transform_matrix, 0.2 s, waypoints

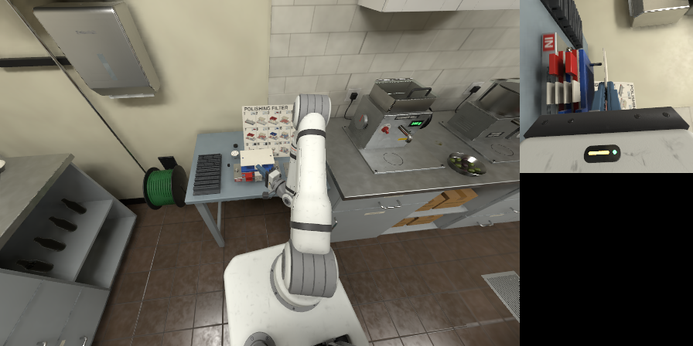R 546 6 981, 89 46 0, -1 0 100, 3. Base. Camera -2 132 1620, 62 -15 -77, -23 -97 0
matrix: -0.461 -0.005 0.887 0.546 0.887 0.001 0.461 0.006 -0.003 1.000 0.005 0.981; gripper: 0.003
base: 0.000 0.000 0.000

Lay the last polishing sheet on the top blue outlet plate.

matrix: -0.460 -0.006 0.888 0.546 0.888 0.002 0.460 0.006 -0.005 1.000 0.004 0.978; gripper: 0.000
